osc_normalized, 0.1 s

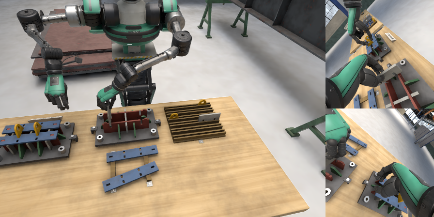R 472 -348 195, 0 0 -100, 100 1 0, 17, tips 15 31 125, 24 63 125, 6 63 125, -10 41 66, -21 39 59. L 479 -167 162, 0 -3 -100, 0 100 -3, 2, tips 15 -38 124, 23 -55 125, 6 -55 125, -10 -42 56, -22 -42 51. Base. Camera 1187 -68 794, -71 17 -68, 19 98 4

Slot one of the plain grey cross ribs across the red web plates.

[0.000, 0.000, 0.000, 0.000, 0.000, 0.000, 0.62, 0.000, 0.000, 0.000, 0.000, 0.000, 0.000, 0.000, 0.000, 0.000, 0.000, 0.000, 0.000, 0.000, 0.000, 0.000, 0.000, 0.000, 0.000, 0.000, 0.000, 0.000, 1.00, 0.000, 0.000, 0.000, 0.000, 0.000, 0.000, 0.000, 0.000, 0.000, 0.000, 0.000, 0.000, 0.000, 0.000, 0.000, 0.000, 0.000, 0.000]
